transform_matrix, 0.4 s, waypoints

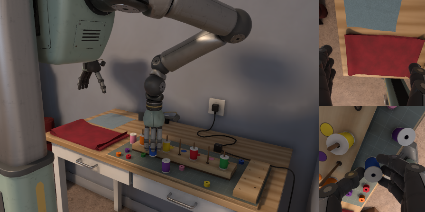R 333 -147 81, 0 0 -100, -86 -51 0, 25, tips 0 -20 144, 23 17 146, 0 22 147, -23 17 145. L 480 319 213, 0 0 -100, 0 -100 0, 126, tips 0 76 145, 23 -74 147, 0 -74 147, -23 -74 147. Base. Camera -423 -632 501, 82 50 -28, 53 -85 3
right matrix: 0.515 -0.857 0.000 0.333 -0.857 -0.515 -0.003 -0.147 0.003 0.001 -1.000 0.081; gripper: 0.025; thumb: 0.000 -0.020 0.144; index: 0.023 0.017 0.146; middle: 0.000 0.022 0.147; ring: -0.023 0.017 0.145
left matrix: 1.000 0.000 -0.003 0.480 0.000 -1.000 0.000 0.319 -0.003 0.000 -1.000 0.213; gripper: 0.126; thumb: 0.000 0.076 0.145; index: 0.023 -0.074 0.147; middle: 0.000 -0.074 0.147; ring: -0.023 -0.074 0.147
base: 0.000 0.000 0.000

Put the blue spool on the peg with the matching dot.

right matrix: 0.235 -0.972 -0.026 0.352 -0.972 -0.235 -0.005 -0.181 -0.001 0.027 -1.000 0.142; gripper: 0.010; thumb: 0.000 -0.016 0.143; index: 0.023 0.016 0.145; middle: 0.000 0.014 0.145; ring: -0.023 0.016 0.145
